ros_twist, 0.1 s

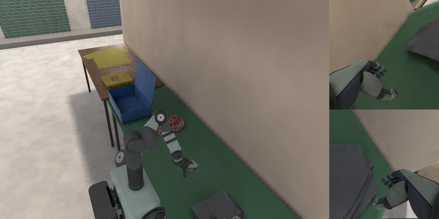R 467 -273 185, 8 1 -100, 98 17 8, 49, tips 13 9 105, 18 71 106, 3 70 105, -11 71 102. L 463 110 185, 8 0 -100, -100 1 -8, 49, tips 12 -9 105, 18 -71 105, 3 -70 105, -11 -71 102. Base. Camera -105 -573 1330, 37 71 -59, 89 -45 2

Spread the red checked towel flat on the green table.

right_twist: {linear: {x: -0.002, y: 0.008, z: 0.003}, angular: {x: 0.00, y: 0.00, z: 0.00}}
right_gripper: {position: 0.049}
right_thumb: {thumb_x: 0.000, thumb_y: 0.000, thumb_z: 0.000}
right_index: {index_x: 0.000, index_y: 0.000, index_z: 0.000}
right_middle: {middle_x: 0.000, middle_y: 0.000, middle_z: 0.000}
right_ring: {ring_x: 0.000, ring_y: 0.000, ring_z: 0.000}
left_twist: {linear: {x: -0.004, y: 0.009, z: -0.002}, angular: {x: 0.00, y: 0.00, z: 0.00}}
left_gripper: {position: 0.049}
left_thumb: {thumb_x: 0.000, thumb_y: 0.000, thumb_z: 0.000}
left_index: {index_x: 0.000, index_y: 0.000, index_z: 0.000}
left_middle: {middle_x: 0.000, middle_y: 0.000, middle_z: 0.000}
left_ring: {ring_x: 0.000, ring_y: 0.000, ring_z: 0.000}
cmd_vel: {linear: {x: -0.001, y: 0.165}, angular: {z: 0.00}}
